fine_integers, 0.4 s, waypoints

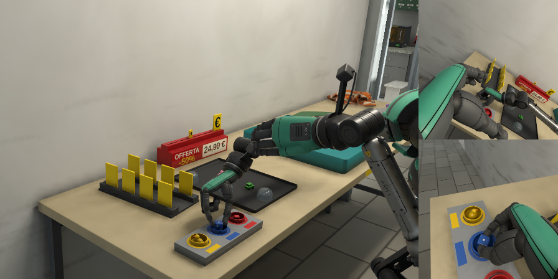R 626 -60 899, -8 52 -85, 99 16 0, 8, tips 15 29 125, 16 61 125, 7 44 71, -10 41 63, -22 39 57. L 512 88 1191, -13 -89 -43, -99 11 5, 96, tips 15 12 123, 21 -106 124, 4 -106 125, -13 -107 122, -28 -104 102. Base. Camera 748 994 1480, -8 -94 -32, -100 7 5
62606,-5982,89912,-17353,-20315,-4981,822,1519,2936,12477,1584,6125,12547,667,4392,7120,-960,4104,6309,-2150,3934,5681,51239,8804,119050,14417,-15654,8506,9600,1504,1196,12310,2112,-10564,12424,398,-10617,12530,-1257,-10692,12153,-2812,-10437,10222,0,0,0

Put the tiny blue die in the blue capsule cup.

62568,-5986,89888,-17217,-20451,-4959,530,1519,3036,12477,1584,6024,12547,662,4385,7100,-960,4104,6209,-2115,3929,5754,51214,8789,119005,14418,-15656,8506,9600,1503,1195,12310,2112,-10563,12425,398,-10616,12531,-1257,-10692,12153,-2812,-10437,10222,25,15,1
